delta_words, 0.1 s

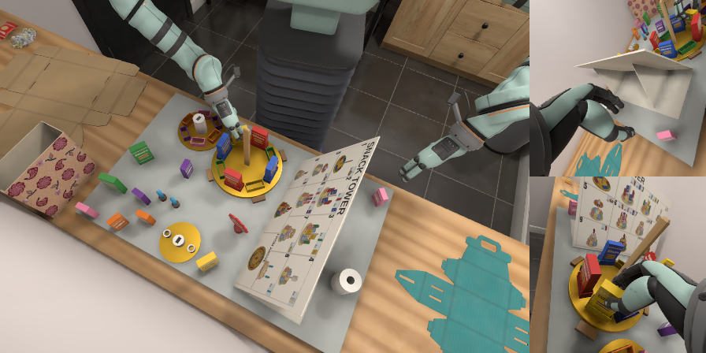R -44 732 498, 27 96 4, 31 -4 -95, 14, tips 13 25 105, 20 52 105, 5 52 105. L 367 585 302, 0 100 1, 83 0 55, 36, tips 13 -15 105, 21 -63 106, 5 -64 106. Base. Camera 825, 4 90 43, 100 -4 0

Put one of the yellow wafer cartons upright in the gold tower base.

R right 1 tipaway 0 open 2t500500500i500501500m500501500 L right 0 open 1t500500500i500500500m500500500 B500500500
